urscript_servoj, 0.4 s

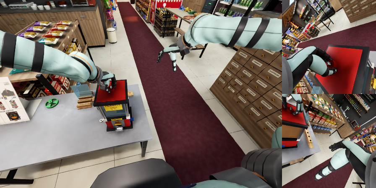R joints 101 82 -88 109 111 -58 36, 510 -233 381, 0 0 -100, 87 50 0, 81, tips 13 -10 103, 18 89 104, 3 90 105. L joints 125 48 -122 113 79 -32 79, 479 45 306, 0 0 -100, -82 57 0, 21, tips 13 -21 104, 18 -55 105, 3 -55 105. Torso joints 302. Base. Head -12 45. Camera 108 -18 668, 64 -15 -75, -21 -98 1
servoj([1.7625, 1.4373, -1.5388, 1.8943, 1.9352, -1.0063, 0.6253]) # right
rq_move(0) # right
set_thumb([0.013, -0.010, 0.103]) # right
set_index([0.018, 0.089, 0.104]) # right
set_middle([0.003, 0.090, 0.105]) # right
servoj([2.1895, 0.8402, -2.1294, 1.9682, 1.3795, -0.5504, 1.3765]) # left
rq_move(188) # left
set_thumb([0.013, -0.021, 0.104]) # left
set_index([0.018, -0.055, 0.105]) # left
set_middle([0.003, -0.055, 0.105]) # left
set_torso([0.302])
set_base([0.000, 0.000, 0.0000])
set_head([-0.2084, 0.7865])

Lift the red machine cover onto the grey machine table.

servoj([1.7632, 1.4382, -1.5389, 1.8961, 1.9344, -1.0065, 0.6268]) # right
servoj([2.2393, 0.8601, -2.1361, 1.9629, 1.4977, -0.5375, 1.2770]) # left
rq_move(237) # left
set_thumb([0.014, -0.037, 0.100]) # left
set_index([0.017, -0.045, 0.102]) # left
set_middle([0.003, -0.050, 0.103]) # left
set_base([0.000, 0.000, -0.0001])
set_head([-0.2058, 0.7865])
